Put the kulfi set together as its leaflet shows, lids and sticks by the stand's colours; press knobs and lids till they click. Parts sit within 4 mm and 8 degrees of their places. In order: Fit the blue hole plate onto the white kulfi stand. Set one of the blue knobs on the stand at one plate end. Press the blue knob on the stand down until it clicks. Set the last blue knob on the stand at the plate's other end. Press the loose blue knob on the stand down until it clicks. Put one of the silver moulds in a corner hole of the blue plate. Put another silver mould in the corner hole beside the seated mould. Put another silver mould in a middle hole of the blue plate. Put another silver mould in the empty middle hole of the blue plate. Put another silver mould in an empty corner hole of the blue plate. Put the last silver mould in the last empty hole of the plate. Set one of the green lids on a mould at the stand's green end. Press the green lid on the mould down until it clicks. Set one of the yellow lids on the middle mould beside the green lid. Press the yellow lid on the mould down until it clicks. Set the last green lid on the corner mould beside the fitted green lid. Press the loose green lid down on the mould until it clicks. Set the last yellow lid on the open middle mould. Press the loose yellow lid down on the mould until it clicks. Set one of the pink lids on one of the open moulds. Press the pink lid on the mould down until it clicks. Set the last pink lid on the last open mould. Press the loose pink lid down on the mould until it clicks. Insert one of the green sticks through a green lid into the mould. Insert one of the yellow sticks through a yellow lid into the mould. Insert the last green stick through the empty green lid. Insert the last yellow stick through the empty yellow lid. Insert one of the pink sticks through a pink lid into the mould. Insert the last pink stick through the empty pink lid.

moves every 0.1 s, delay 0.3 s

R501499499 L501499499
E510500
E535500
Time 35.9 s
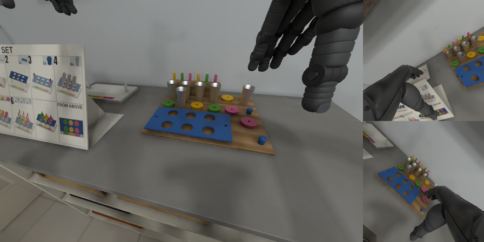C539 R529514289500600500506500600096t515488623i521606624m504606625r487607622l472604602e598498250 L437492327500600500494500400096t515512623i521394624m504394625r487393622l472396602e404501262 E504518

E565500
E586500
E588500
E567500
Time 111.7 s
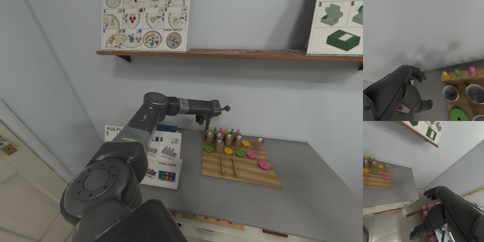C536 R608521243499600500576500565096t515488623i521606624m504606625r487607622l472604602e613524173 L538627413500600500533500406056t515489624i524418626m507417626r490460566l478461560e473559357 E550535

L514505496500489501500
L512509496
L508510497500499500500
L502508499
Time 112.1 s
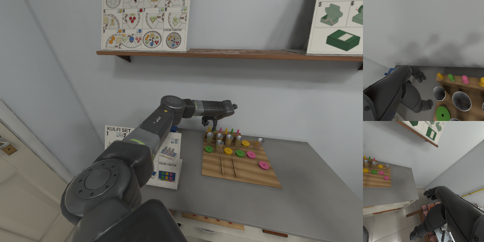C536 R607521243499600500576500565096t515488623i521606624m504606625r487607622l472604602e613524173 L546627411500600500556500417056t515489624i524418626m507417626r490460566l478461560e489562355 E550535

L499506499
L499504499
L499502499
L500501499
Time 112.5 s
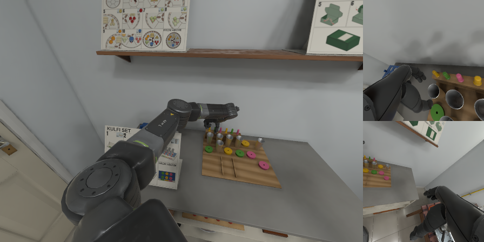C536 R607521243499600500576500565096t515488623i521606624m504606625r487607622l472604602e613524173 L549631410500600500558500418056t515489624i524418626m507417626r490460566l478461560e495565352 E550535

L499500500
hold
hold
hold
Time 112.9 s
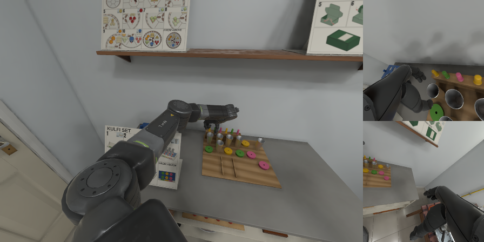C536 R607521243499600500576500565096t515488623i521606624m504606625r487607622l472604602e613524173 L549633410500600500558500418056t515489624i524418626m507417626r490460566l478461560e495565352 E550535

hold
hold
hold
L498499499
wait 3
L501507500501500500500
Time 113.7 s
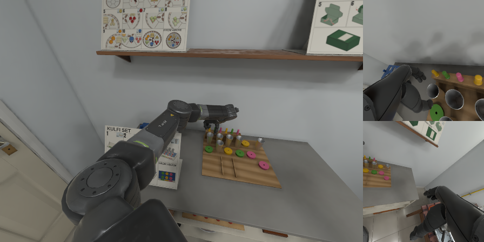C536 R607521243499600500576500565096t515488623i521606624m504606625r487607622l472604602e613524173 L548633410500600500558500418056t515489624i524418626m507417626r490460566l478461560e495565352 E550535

L502516501
L502523501
L501523500t500496500i500503500m500503500e512511495
L500519499t500494500i500508500m500506500
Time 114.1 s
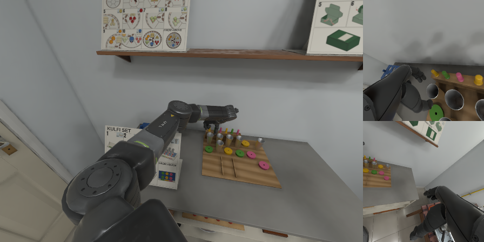C536 R607521243499600500576500565096t515488623i521606624m504606625r487607622l472604602e613524173 L549635411500600500557500418056t515489624i524418626m507417626r490460566l478461560e496566352 E550535

L499514499i500505500
L498508499t500496500i500505500m500506500
L499502499t500496500i500504500m500505500
Lt500496500
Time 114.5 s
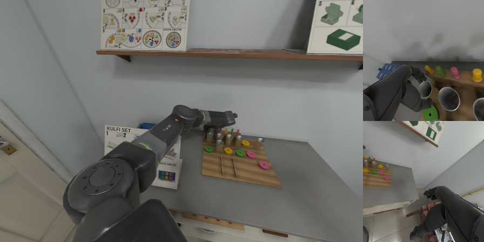C536 R607520243499600500576500565096t515488623i521606624m504606625r487607622l472604602e613523173 L549644411500600500558500418045t515484624i524424626m506422626r490460566l478461560e499571350 E550535

Lm500502499
Lt501488498i499506499m500506498r500500498l501500498
Lt502480496i499510498m499509497r500500497
Lt501484497i499509498m500507498r500500497l501500497
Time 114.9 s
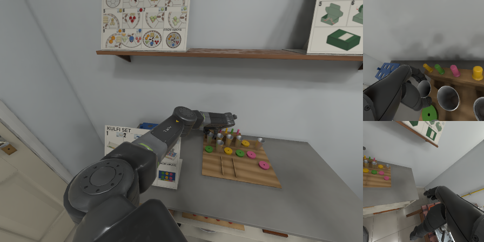C536 R607520243499600500576500565096t515488623i521606624m504606625r487607622l472604602e613523173 L549645411500600500558500418040t515481625i524427626m506427626r490460566l478461560e500572350 E550535

Lt501486497m500508498r500500497
Lt501489498i500508499m500506499r500500497l501500498
L499492500t500491498i500506499m500505499r500500497l500500498
L498480500t500492499i500505499m500504499r500500497l500500498
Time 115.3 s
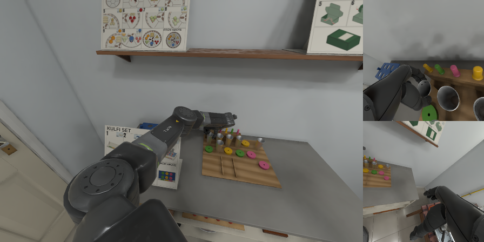C536 R607520243499600500576500565096t515488623i521606624m504606625r487607622l472604602e613523173 L549645411500600500558500418037t515480624i523427626m506428625r490460563l479461557e500572350 E550535

L492466502t500493499i499504499m500503499l500500498
L481457504t501494499r500499498l500499498
L470454507l500499499
L463454509r499498500l500499500e462474513
